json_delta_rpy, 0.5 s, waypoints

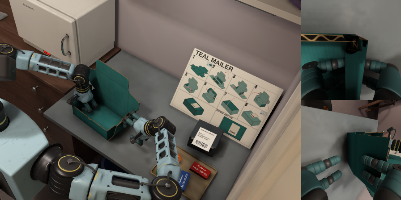R 466 -173 77, 6 72 -69, 6 69 72, 39, tips 19 -28 112, 19 28 112, -19 28 112, -19 -28 112. L 488 100 -9, 1 0 -100, 7 100 0, 5, tips 19 11 107, 19 -10 105, -19 -10 105, -19 11 107. Base. Camera -191 -603 1139, 59 32 -74, 55 -83 9

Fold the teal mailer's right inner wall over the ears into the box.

{"right": {"position": {"x": 7.4, "y": 79.7, "z": -11.2}, "rotation": {"roll": 0.1, "pitch": 0.2, "yaw": 0.0}, "thumb": {"thumb_x": 0.0, "thumb_y": -0.1, "thumb_z": 0.1}, "index": {"index_x": 0.0, "index_y": 0.5, "index_z": 0.1}, "middle": {"middle_x": 0.0, "middle_y": 0.8, "middle_z": -0.1}, "ring": {"ring_x": 0.0, "ring_y": -0.5, "ring_z": 0.1}}, "left": {"position": {"x": -0.2, "y": -0.5, "z": -8.3}, "rotation": {"roll": 0.2, "pitch": 0.3, "yaw": -0.1}, "grip": 0.00, "thumb": {"thumb_x": 0.0, "thumb_y": -2.8, "thumb_z": -1.9}, "index": {"index_x": 0.0, "index_y": 2.2, "index_z": -0.8}, "middle": {"middle_x": 0.0, "middle_y": 2.4, "middle_z": -1.0}, "ring": {"ring_x": 0.0, "ring_y": -5.6, "ring_z": -4.0}}, "base": {"forward": 0.0, "left": 0.1, "turn_left": 0.0}}
